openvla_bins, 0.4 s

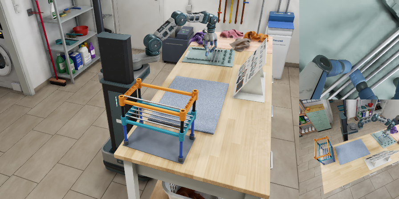R 495 -409 2189, 4 84 54, 93 17 -33, 2, tips 0 -7 156, 118 0 143, 0 14 157, -117 0 144. Base. Camera 1812, -4 -84 -55

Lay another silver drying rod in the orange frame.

101 149 71 130 164 151 0 128 128 128 128 128 128 128 128 128 128 128 128 128 128 128
